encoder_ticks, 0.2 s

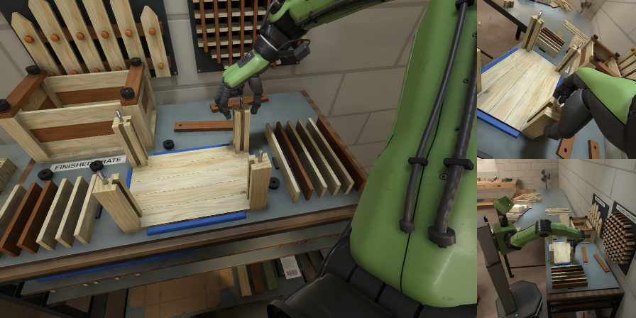R joints -30 136 90 54 89, 499 -323 1001, -1 1 -100, 40 92 0, 50, tips 15 14 125, 23 79 126, 6 79 125, -10 40 64. Torso joints 577. Base. Head -35 47. Camera 115 -46 1332, 56 -39 -73, -58 -82 0
1710,3596,3072,2657,3063,50,15,14,125,23,79,126,6,79,125,-10,40,64,577,0,0,2048,1648,2582

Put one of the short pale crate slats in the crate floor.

1714,3599,3070,2661,3067,51,15,14,125,23,79,126,6,79,125,-10,41,65,577,0,0,2048,1649,2582
